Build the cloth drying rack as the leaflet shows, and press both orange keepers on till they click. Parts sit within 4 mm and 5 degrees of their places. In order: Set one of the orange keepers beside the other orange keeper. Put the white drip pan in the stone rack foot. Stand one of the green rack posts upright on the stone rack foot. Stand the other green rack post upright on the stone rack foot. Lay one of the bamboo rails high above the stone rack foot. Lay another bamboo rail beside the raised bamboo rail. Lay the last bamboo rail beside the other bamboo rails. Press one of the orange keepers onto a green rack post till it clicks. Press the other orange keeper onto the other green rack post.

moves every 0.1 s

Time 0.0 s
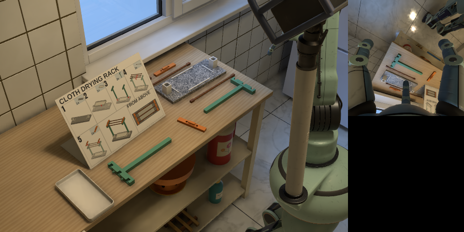C542 R619754622500600500431500427142t500418647i571541647m429541647e612650547

hold
R500496501
R499489501e501489500
R498482501e502479502
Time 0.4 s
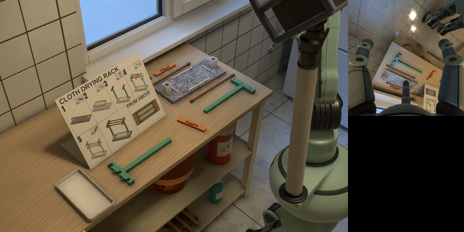C542 R619750622499600500431500427142t500418647i571541647m429541647e612648547

R498481502e502474503
R499489501500500500500e502481503
R502496498500500500500
hold
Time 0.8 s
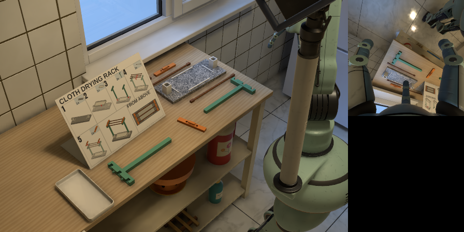C542 R619746623500600500431500427142t500418647i571541647m429541647e613640548

R503501497
R501498499500500500500
hold
hold
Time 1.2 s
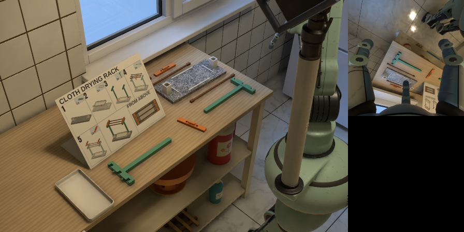C542 R619746622500600500431500427142t500418647i571541647m429541647e613640547

Rt500515506i493497503m506496503
Rt500547510i480490508m519489508
R500500500t500578504i458480510m540477510
Rt500596481i450475506m548472506
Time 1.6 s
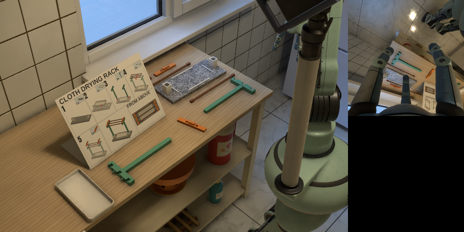C542 R619746622500600500431500427074t500475657i546529656m452527656e613640547

Rt500574473i461481502m537478503
Rt500541477i479489499
Ri494497500m507496499
Rt500499500i496497498m506497497
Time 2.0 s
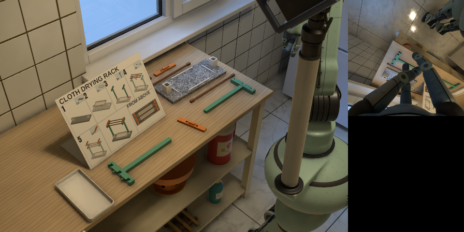C542 R619746622500600500431500427035t500532631i518515656m481510656e613640548

Rt500490508i493494487m511494486
Rt500480512i492492468m505497468
Rt500473513i502497460m498501457
Rt500478509i508501468m494504468
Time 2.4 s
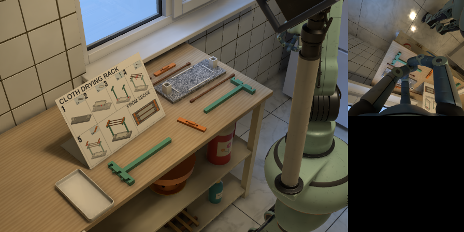C542 R619746622500600500431500427016t500517639i514505626m485505624e613640548

Rt500481509m496505481
Rt500491503i502503489m497503495
Rt500496501m498502497
Rt500498501m499501496
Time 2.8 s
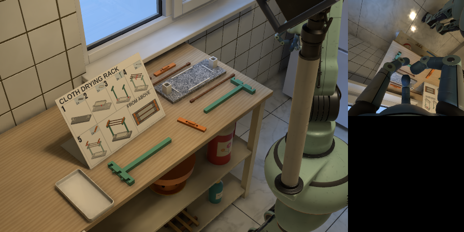C542 R619746622500600500431500427009t500501646i516509609m484509611e613640548

R497502500499500498500
R492505500499500496500
R479513500498499490500
R466521500497497482500
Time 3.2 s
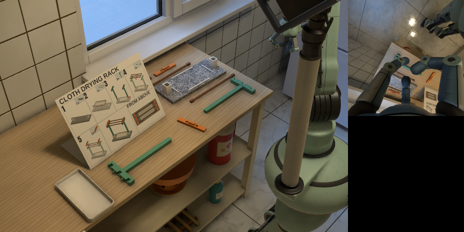C542 R613750622511599497432506427009t500500647i516509609m484509608e611641550

R456527500499496478500
R450531499501494476500
R446535497505491475500
R444537497510488477500
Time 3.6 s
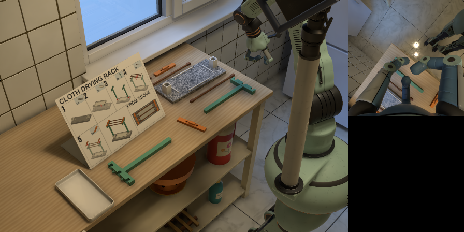C542 R592764622547588505448532421009t500500647i516509609m484510608e594649560

R443538496514485480500
R443538495516482484500
R445538495518478490500
R446538495518475496500
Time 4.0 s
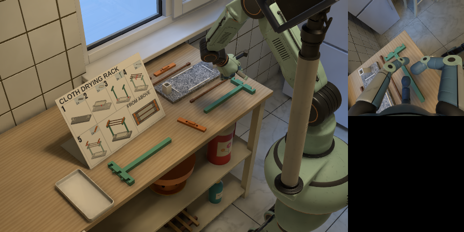C542 R568780621557571541481560422009t500500647i516509609m484510608e570662563

R448537496516474502500
R448537496513472506500
R450536496509471509500
R453535497506471512500
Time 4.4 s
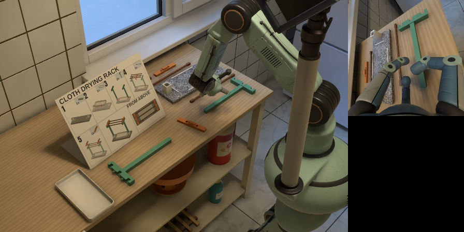C542 R544796620528564571506573432009t500500647i516509609m484510608e555673560

R457531498502473513500
R463528498498476513500
R468524499496479512500
R474520501495483510500
